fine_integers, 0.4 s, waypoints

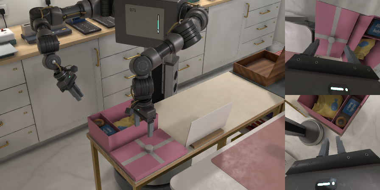R 564 -153 180, -13 52 -84, 96 26 1, 23. L 655 213 163, 0 1 -100, -50 -86 -1, 81. Base. Camera 1705 664 1053, -78 -34 -54, -39 92 -1
56413,-15277,18028,-16082,-21159,-4836,2297,65456,21281,16271,-30270,8159,7,8130,0,0,0

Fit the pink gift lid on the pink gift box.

55617,-16811,18101,-16917,-20040,-5341,2297,65460,21300,16264,-30267,8159,7,8130,0,0,-4
